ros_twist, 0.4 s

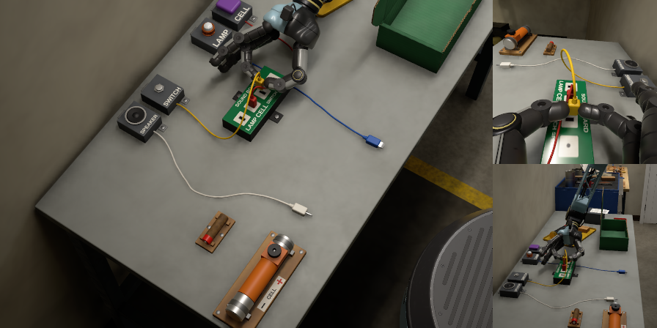R 735 22 67, 18 89 -43, 98 -19 3, 11, tips 0 -20 158, 30 93 177, 0 15 160, -30 93 177. Camera 338 886 1456, 22 -43 -88, -91 -41 -3

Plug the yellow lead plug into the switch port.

twist: {linear: {x: -0.008, y: -0.004, z: -0.026}, angular: {x: -0.02, y: -0.03, z: -0.02}}
gripper: {position: 0.000}
thumb: {thumb_x: 0.000, thumb_y: 0.000, thumb_z: 0.000}
index: {index_x: 0.000, index_y: 0.004, index_z: -0.004}
middle: {middle_x: 0.000, middle_y: 0.000, middle_z: 0.000}
ring: {ring_x: 0.000, ring_y: 0.004, ring_z: -0.002}
